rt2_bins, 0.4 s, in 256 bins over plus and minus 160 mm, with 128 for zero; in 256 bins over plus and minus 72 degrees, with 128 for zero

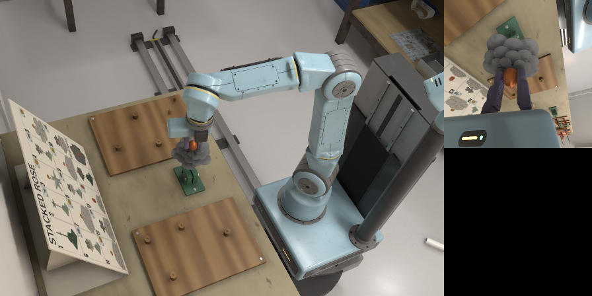R 426 -98 158, 0 1 -100, -97 26 1, 22. Camera 799 595 1166, -34 -52 -79, -90 41 11

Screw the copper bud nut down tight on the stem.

0 130 130 129 128 129 101 213
